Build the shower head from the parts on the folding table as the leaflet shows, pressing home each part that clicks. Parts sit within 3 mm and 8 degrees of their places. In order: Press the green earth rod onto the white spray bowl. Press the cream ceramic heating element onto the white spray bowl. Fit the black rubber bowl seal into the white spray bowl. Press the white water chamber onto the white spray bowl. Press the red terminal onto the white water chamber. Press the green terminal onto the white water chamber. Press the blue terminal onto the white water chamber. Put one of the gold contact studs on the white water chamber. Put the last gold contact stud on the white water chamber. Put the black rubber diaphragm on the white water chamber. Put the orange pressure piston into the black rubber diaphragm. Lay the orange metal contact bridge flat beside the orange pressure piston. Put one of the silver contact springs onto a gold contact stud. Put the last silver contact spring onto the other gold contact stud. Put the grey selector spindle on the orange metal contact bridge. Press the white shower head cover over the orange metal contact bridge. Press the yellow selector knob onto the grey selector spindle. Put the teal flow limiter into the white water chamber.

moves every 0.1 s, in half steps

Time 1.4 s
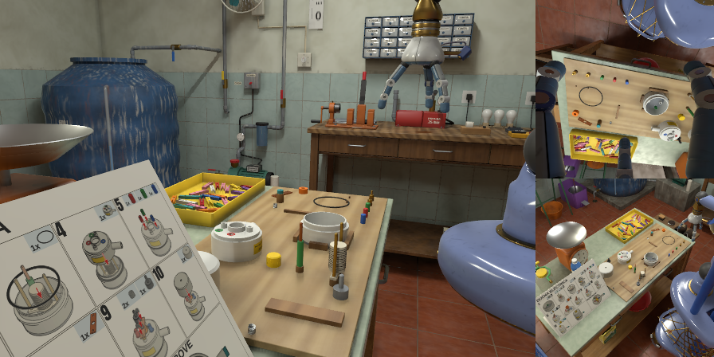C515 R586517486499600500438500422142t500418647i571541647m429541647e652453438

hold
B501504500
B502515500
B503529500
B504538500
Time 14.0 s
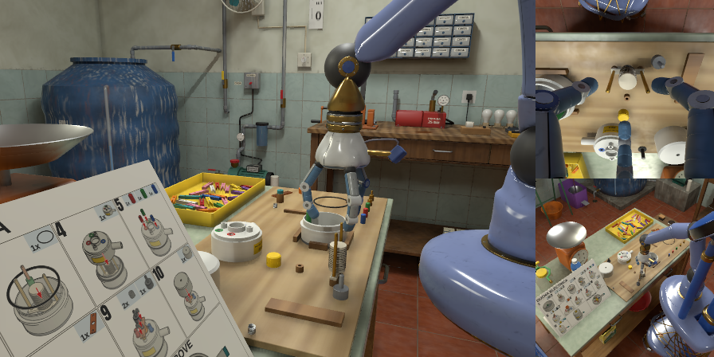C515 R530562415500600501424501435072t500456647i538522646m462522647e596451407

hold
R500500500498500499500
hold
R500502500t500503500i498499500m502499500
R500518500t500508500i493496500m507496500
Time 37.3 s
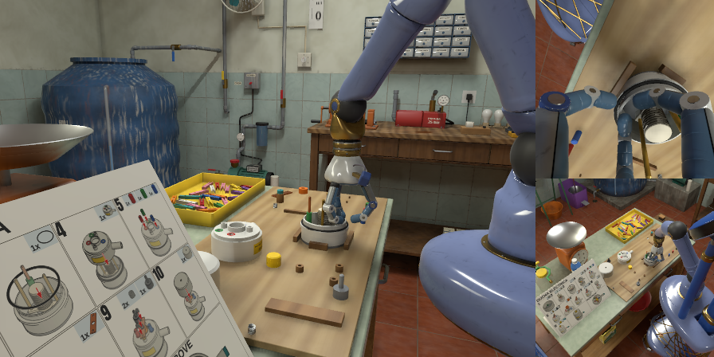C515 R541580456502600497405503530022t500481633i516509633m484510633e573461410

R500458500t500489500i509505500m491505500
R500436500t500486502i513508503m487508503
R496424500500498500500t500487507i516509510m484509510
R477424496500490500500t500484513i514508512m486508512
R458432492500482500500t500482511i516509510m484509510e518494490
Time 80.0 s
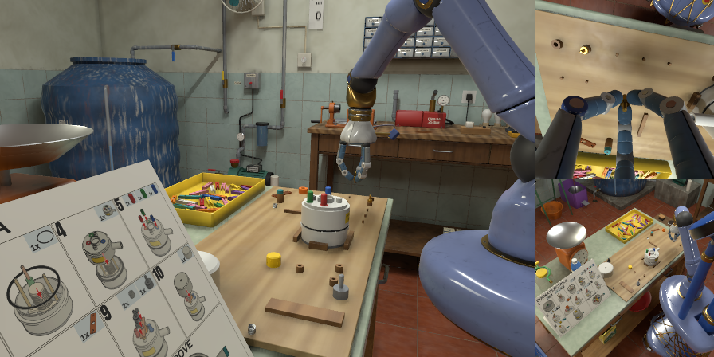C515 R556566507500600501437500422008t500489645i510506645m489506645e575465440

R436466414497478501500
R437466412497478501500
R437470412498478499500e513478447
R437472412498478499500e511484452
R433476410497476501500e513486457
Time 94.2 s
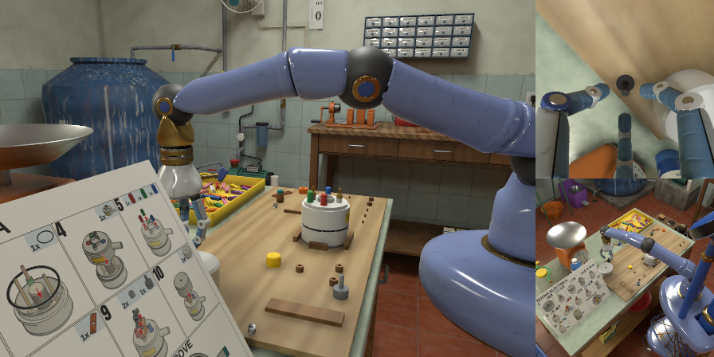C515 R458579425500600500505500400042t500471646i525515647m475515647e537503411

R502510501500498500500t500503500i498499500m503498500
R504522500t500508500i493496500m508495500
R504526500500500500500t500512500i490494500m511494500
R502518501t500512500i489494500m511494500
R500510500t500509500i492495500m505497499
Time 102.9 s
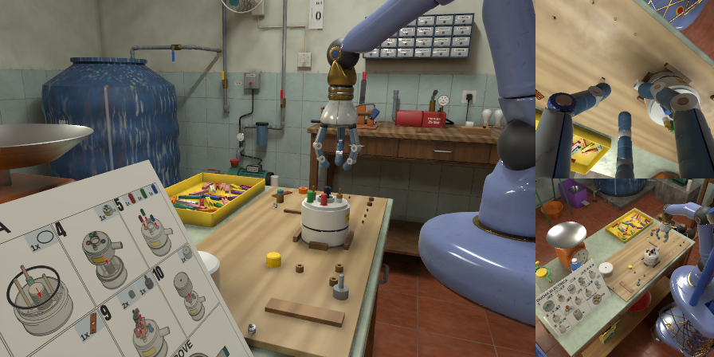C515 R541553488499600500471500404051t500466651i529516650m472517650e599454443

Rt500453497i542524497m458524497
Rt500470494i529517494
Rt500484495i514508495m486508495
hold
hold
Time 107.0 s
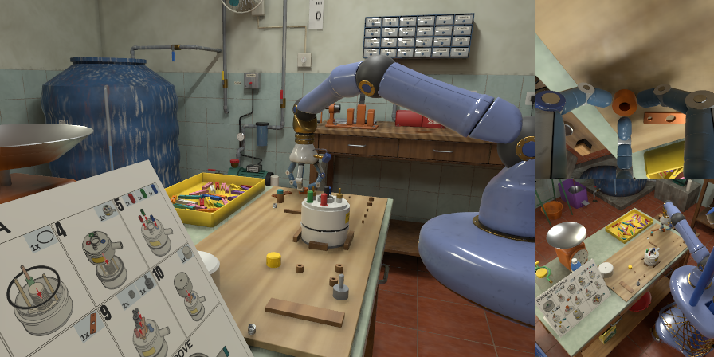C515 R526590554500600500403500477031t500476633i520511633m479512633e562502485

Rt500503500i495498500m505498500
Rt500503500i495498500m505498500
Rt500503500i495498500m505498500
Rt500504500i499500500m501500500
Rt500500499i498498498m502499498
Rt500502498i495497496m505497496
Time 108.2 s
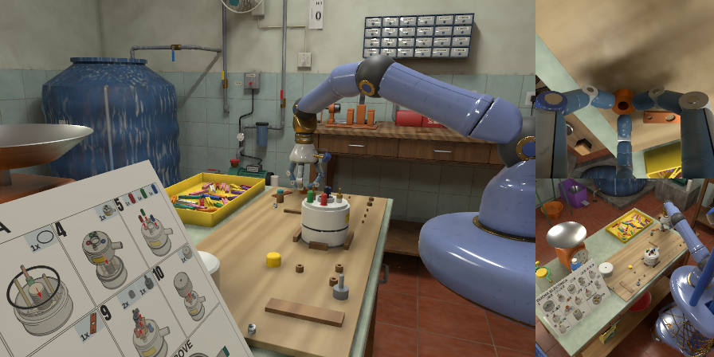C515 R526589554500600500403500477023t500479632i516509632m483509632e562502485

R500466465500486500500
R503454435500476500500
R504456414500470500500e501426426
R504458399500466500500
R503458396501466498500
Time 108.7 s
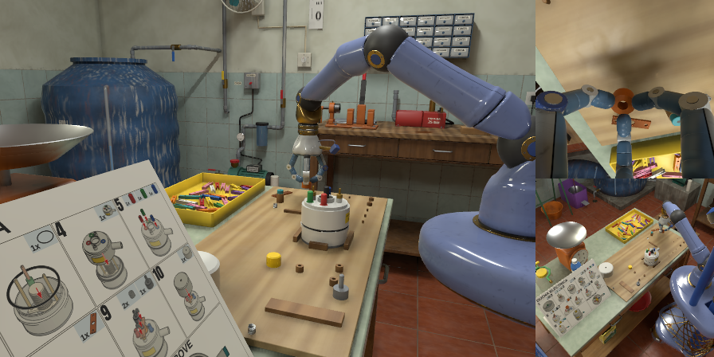C515 R527580537499600500410499457022t500479632i515509632m483509632e563486470

R503460396499468497500
R503460396499470497500
R504460394498470499500
R503462396498470499500
R503462396499470497500e543454438
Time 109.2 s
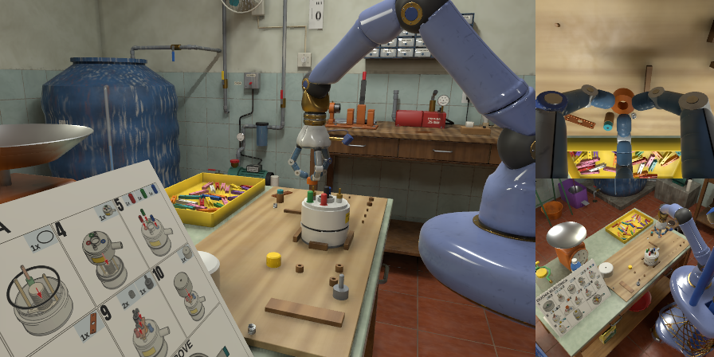C515 R528569510499600501425500434022t500479632i515509632m483509632e573469452

R503462396499470497500e546460442
R504464394498468499500t500502498i498497499m505499498
R505464397498470499500
R503464396499468497500
R501466395499468497500
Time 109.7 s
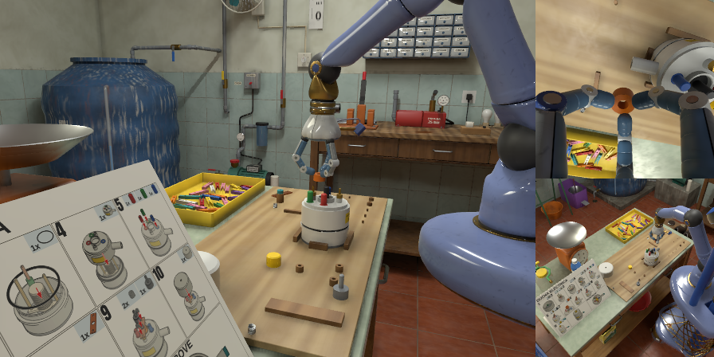C515 R530560482499600501446500416022t500479632i516509633m485509632e588458439

R502470398498466499500
R502474402498466499500
R502488422498472499500
R501504450498480499500
R500508476
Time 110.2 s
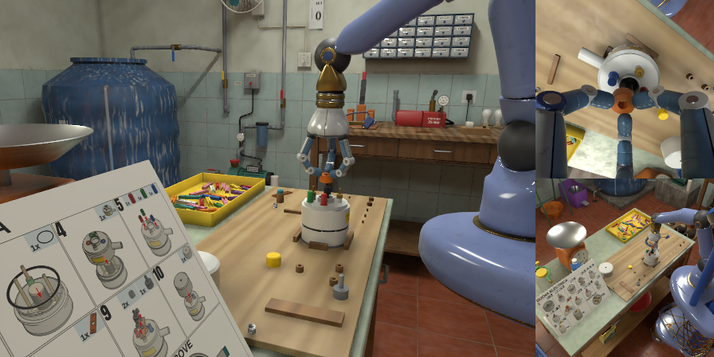C515 R531556461499600500470500405022t500479632i516509633m485509632e598454436

R501502492500496500500
hold
hold
hold
Ri496497497m503498498
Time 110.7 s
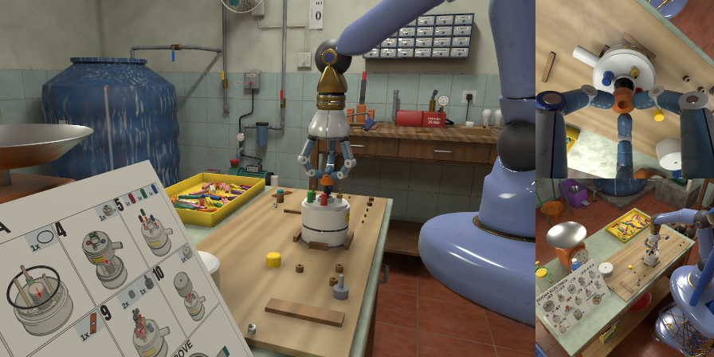C515 R531556459499600500472500404022t500479632i516509633m485509632e599454435

hold
R499500502
hold
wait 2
R500502500
hold
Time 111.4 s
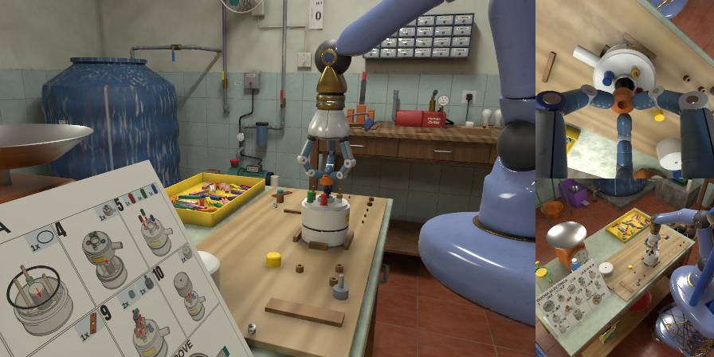C515 R531556460499600500471500404022t500478632i516509632m484509632e598454435

R499504497499500502500
R499504497
R501512498
R502522501
R500526500
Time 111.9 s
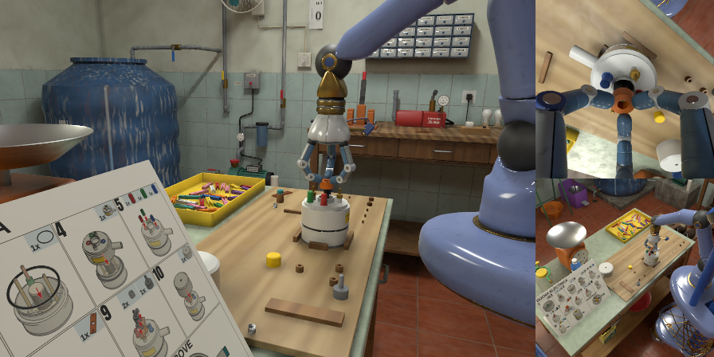C515 R531559459498600500471500404022t500478632i516509632m484509632e597454435

R500524500
R500516500e489504491
hold
hold
hold
Rt500501500i498498499m501499499
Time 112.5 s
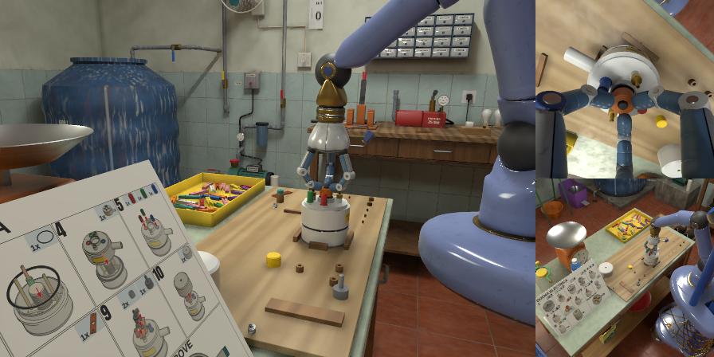C515 R531563459498600500471500404022t500478632i516509632m484509632e595455434

Rt500501500i499500500m501500500
Rt500499500i501501500m499501500
Rt500498500i502501500m498501500
Rt500497500i503501500m497502500
Rt500493500i508505500m492505500
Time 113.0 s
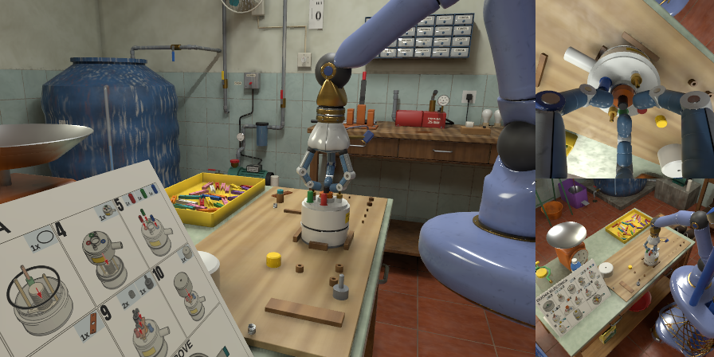C515 R531563459498600500471500404026t500476632i517509632m483510632e595455434

Ri508505500m492505500
hold
hold
hold
hold
hold
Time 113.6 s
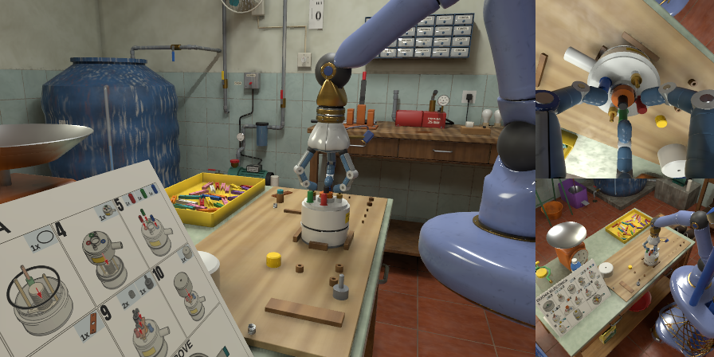C515 R531563459498600500471500404042t500470632i525514632m475514632e595455434

R500482500
R500468500
R500474500
hold
hold
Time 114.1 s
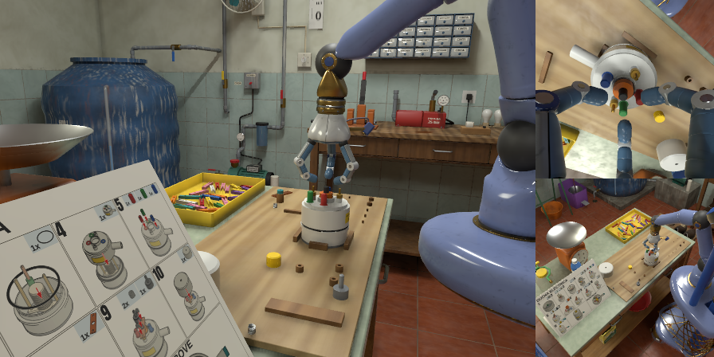C515 R530558459498600500471500404042t500470632i525514632m475514632e597454435

hold
B500499500
B501496500
B503492500
B503493500
hold
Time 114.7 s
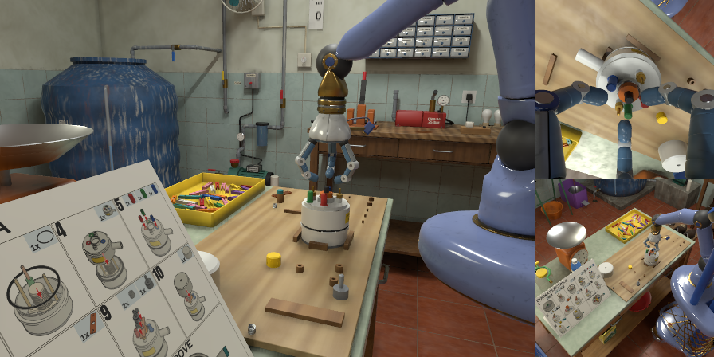C515 R531558462498600500471499404042t500470632i525514632m475514632e598454437

hold
hold
hold
hold
hold
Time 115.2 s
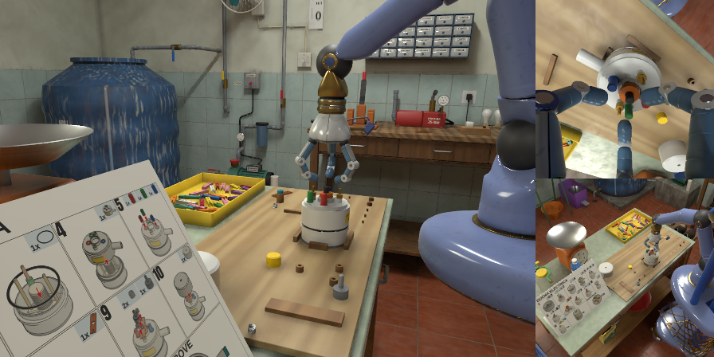C515 R531558462498600500471500404042t500470632i525514632m475514632e598454437

R496494514500510500500i501501500m499501500
R494492528500522500500
R491496540500532500500
R489502543500536500500
R488506545500536500500
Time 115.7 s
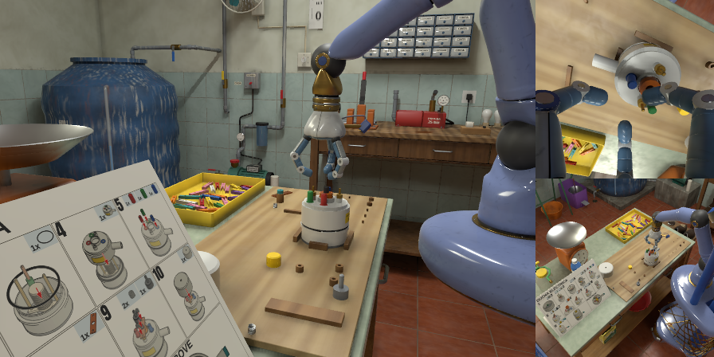C515 R529558470499600500450499414044t500470632i526515633m474515632e594456438

R487508549500538500500
R486510551500538500500
R487510553500538500500
R486512555500536500500
R485514557499538502500
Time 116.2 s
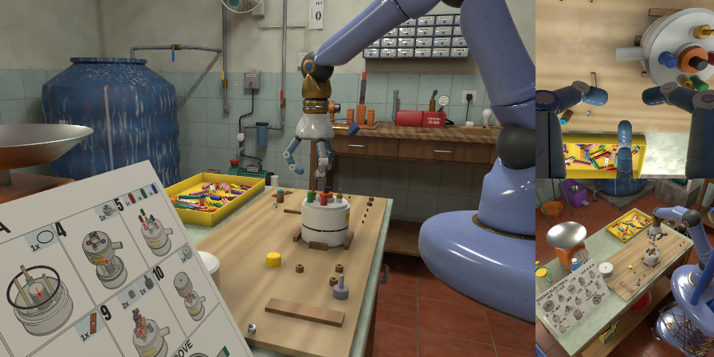C515 R525561484499600500424499435044t500470632i526515633m474515632e585460440

R485516557500538500500e457526512
R487516558500538500500e457528512
R485516557502536501500e459530517
R486516560502536501500e461530522
R485516561502538501500e462534527
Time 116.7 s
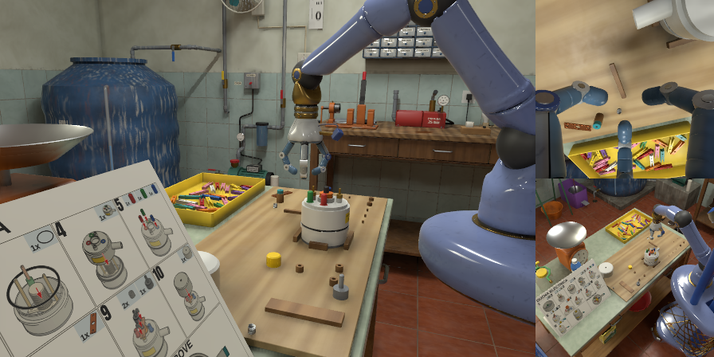C515 R521565499500600500406500465044t500470632i526515633m474515632e573468444

R484518561500538500500e463536529
R484518559499538502500e464536530
R485518561501536503500
R485518561502536501500
R485520561502538501500
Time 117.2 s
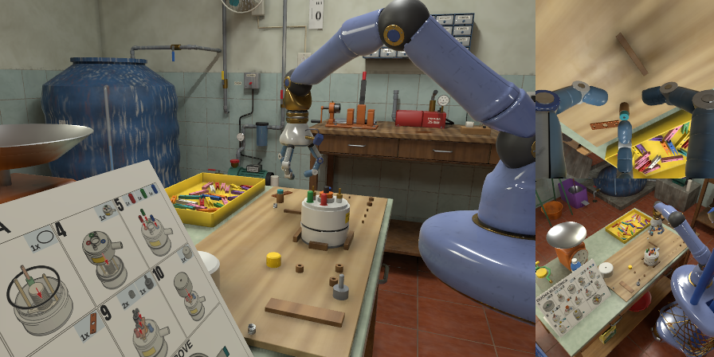C515 R517570515500600500400500498044t500470632i526515633m474515632e564478453

R484520559500538500500
R484518559502538501500
R485520557502538501500
R487520558502538501500
R485518557501536503500
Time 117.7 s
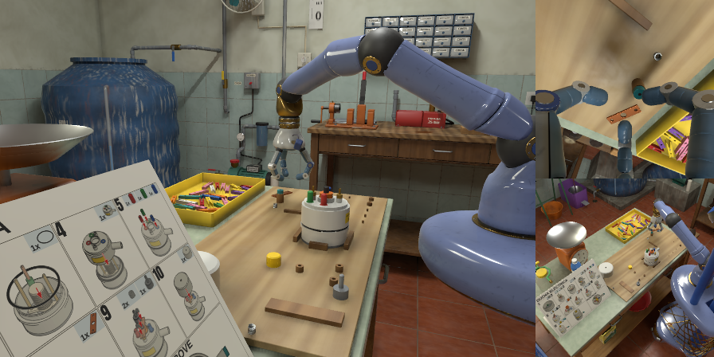C515 R513575530500600500405501532044t500470632i526515633m474515632e557490464

R486518555501536503500
R487518553502538501500
R489518550502538501500
R488516547502538501500
R489516543502536501500
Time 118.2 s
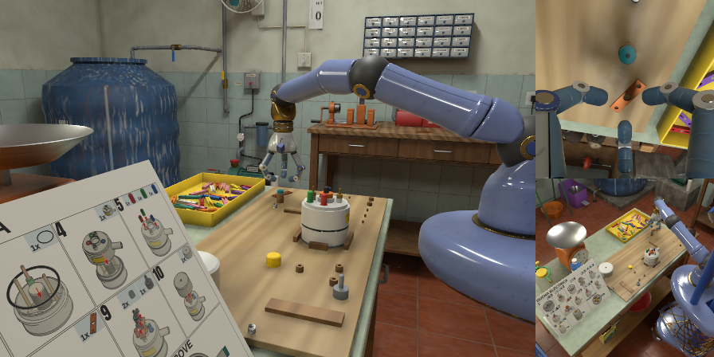C515 R509580543501600500422500562044t500470632i526515633m474515632e556503477

R489516539499532502500
R491516533499526502500
R495510520
R497504507502504501500
hold
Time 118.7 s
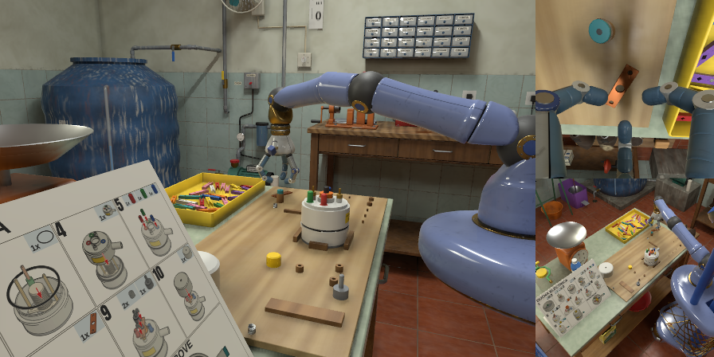C515 R508583549500600500432500573044t500470632i526515633m474515632e557511485

hold
R504524502
R504548502500498500500
R504552502e493524497
R502540501e493520497
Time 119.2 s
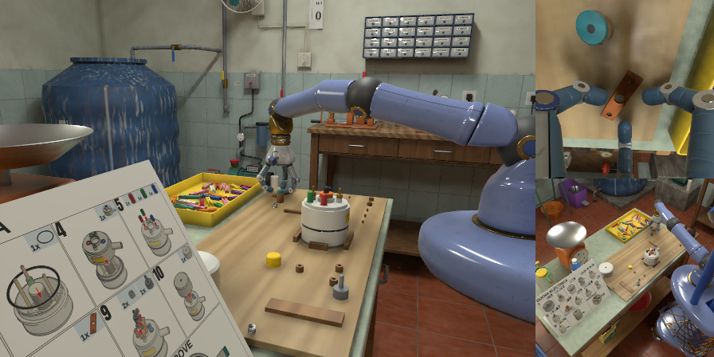C515 R508591549500600500431500573044t500470632i526515633m474515632e556515485

R500522500e496512498
Re500504500
Rt500500501
Rm500500501
Rt500503500i498499501m502499501
Rt500506500i496498501m504498501
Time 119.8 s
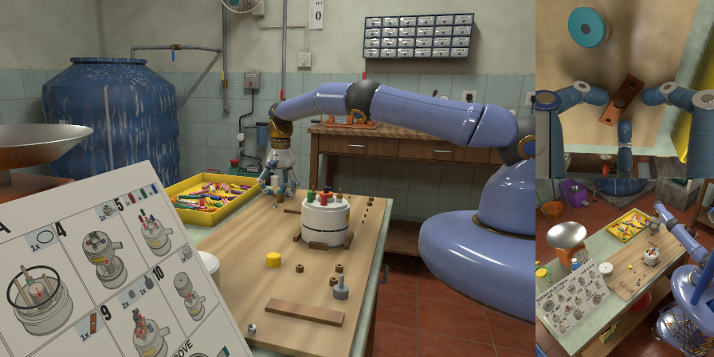C515 R508593549500600500431500573041t500472633i525514632m475515632e556516485

hold
Rt500504500i496498500m504497500
Rt500503500i496498500m504497500
Ri496498500m504497500
Rt500503500i496498500m504498500
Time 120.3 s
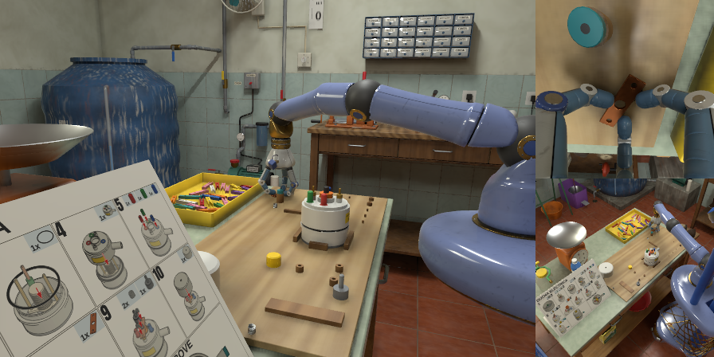C515 R508593549500600500431500573028t500478632i519511632m481511632e556516485

Rt500503500i496498500m504498500
Rt500498500m500500501
Ri496497500m499500500
hold
Ri496497500
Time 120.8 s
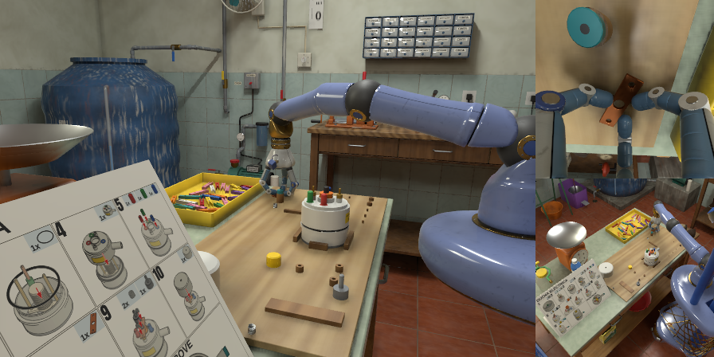C515 R508593549500600500431500573025t500476632i514509632m482511632e556516485

Ri496497500
Rt500502500i500499500m501499500
Rt500505499i498498498m504497498
Rt500505498m505497497
Rt500505498i497497498m504497498
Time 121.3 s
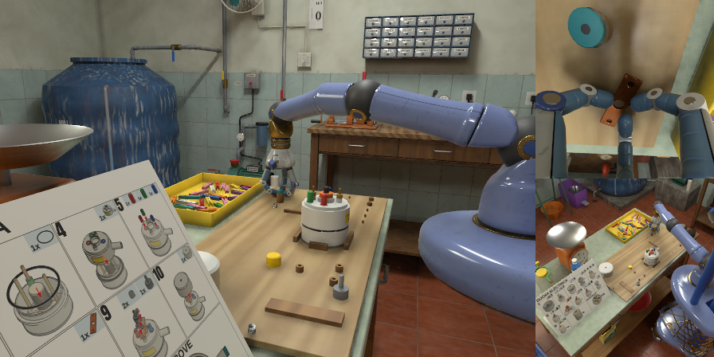C515 R508593549500600500431500573022t500477632i513509632m484510631e556516485

hold
hold
R502472496500498500500
R503444488500494500500
R505432474500482500500i499495498m500498500
R508436462500470500500
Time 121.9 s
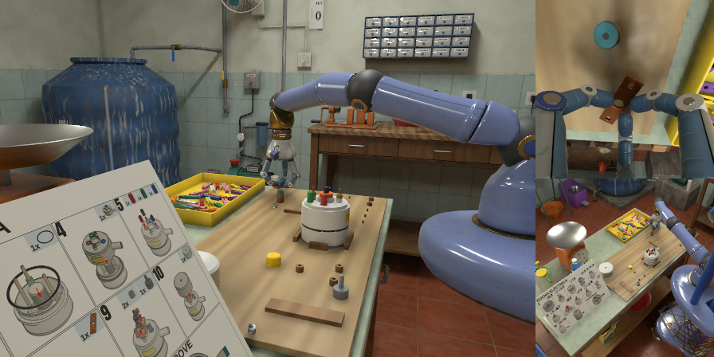C515 R509584547500600500427500568020t500478633i512509632m486509631e556509482

R512444455500464500500
R513452451501462498500e499442445
R512462444501460498500e500448443
R513466442501460498500
R515468439499460497500
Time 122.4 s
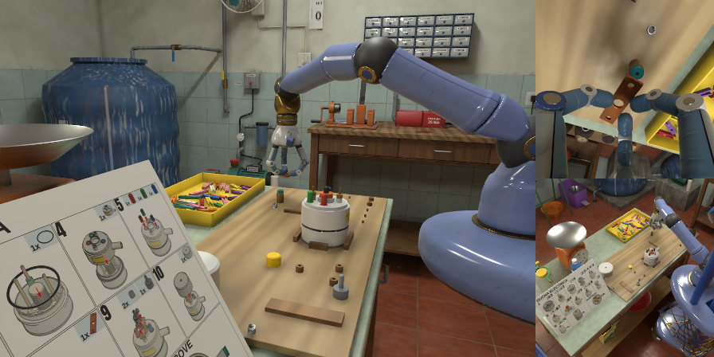C515 R512573534499600501408499540020t500477633i512509632m486509631e557493467

R515470439499460497500
R514476436499460497500
R516476435501460498500
R514478434502460496500i500495498m499499500
R514480434500462496500
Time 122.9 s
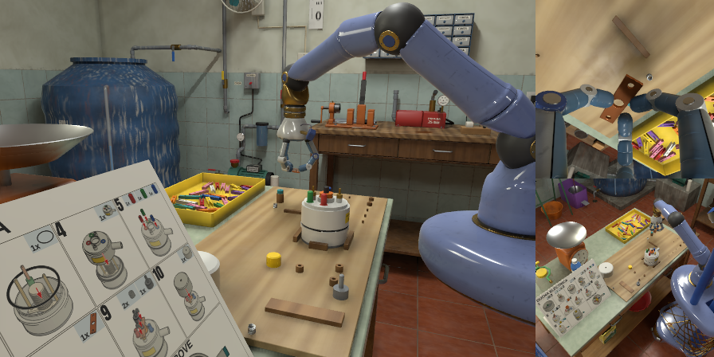C515 R516566517500600502400499505020t500477633i512509632m485509631e563479454

R514482434499460497500e527464455
R515484432499460497500
R515484432499462497500
R514486434499462497500
R516488435499460497500
